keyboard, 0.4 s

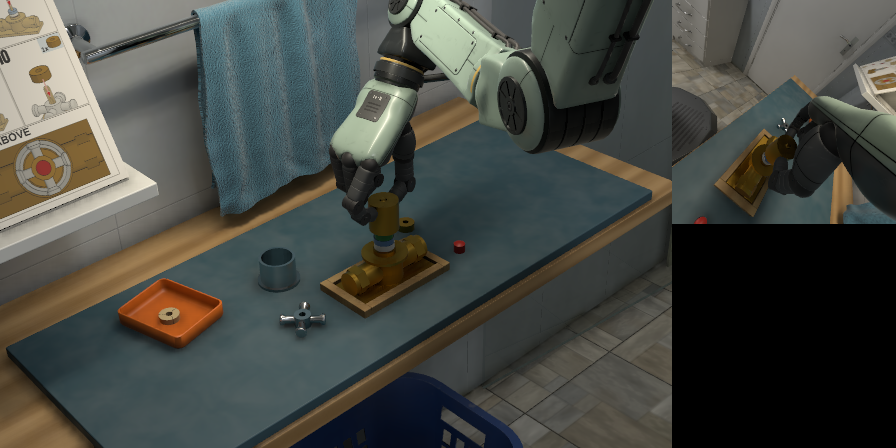R 19 693 1134, 0 100 0, -64 0 -77, 19, tips 22 29 129, 23 82 130, 8 54 76, -13 52 68. Camera 814, -3 53 85, 100 6 0

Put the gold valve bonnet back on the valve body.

> f19 x16 thumb 0 4 -2 index 0 -4 -2
